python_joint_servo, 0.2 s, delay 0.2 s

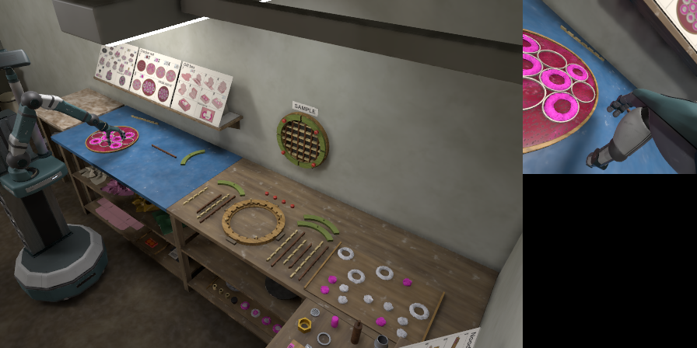R joints -83 24 111 8 0, 113 561 100, 0 0 -100, 13 99 0, 81, tips 15 -1 124, 24 94 125, 6 95 125. Torso joints 514. Base. Camera 2184 -585 1393, -49 64 -59, 80 60 -1
arm.servo_j([-1.450, 0.418, 1.938, 0.137, 0.005])
arm.gripper.move(0.081)
arm.move_thumb(0.015, -0.001, 0.124)
arm.move_index(0.024, 0.094, 0.125)
arm.move_middle(0.006, 0.095, 0.125)
torso.move(0.514)
base.move(0.000, 0.000, 0.000)

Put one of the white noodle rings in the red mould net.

arm.servo_j([-1.320, 0.381, 1.996, 0.119, -0.002])
arm.move_thumb(0.015, -0.002, 0.124)
arm.move_index(0.024, 0.095, 0.125)
arm.move_middle(0.006, 0.096, 0.125)
